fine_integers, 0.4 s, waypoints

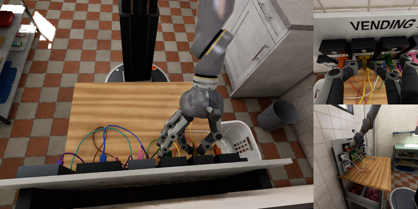R 758 60 1074, 68 -10 -73, -18 -98 -3, 9, tips 0 -21 176, 30 94 177, 0 12 176, -30 95 177. Camera 862 -120 1565, -45 17 -88, 16 98 11
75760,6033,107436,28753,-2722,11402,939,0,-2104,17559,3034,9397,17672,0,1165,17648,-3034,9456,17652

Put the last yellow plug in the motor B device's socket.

76847,5772,107258,28711,-2752,11443,0,0,-260,16787,3034,9499,17671,0,-1519,16282,-3034,9359,17647
